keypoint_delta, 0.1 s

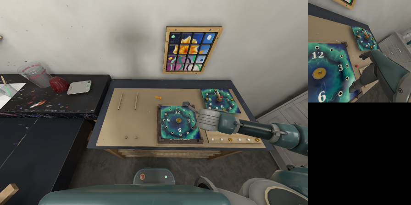R 258 537 252, -1 100 0, 72 1 69, 96, tips 15 -12 123, 23 105 125, 6 106 125, -10 40 66, -21 39 60. Base. Head 0 54. Camera 1441, 0 81 59, 100 0 0

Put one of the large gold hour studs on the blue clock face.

R501500500t501500501i500501500m500500500r500500499l499500500 B488457500 E500500
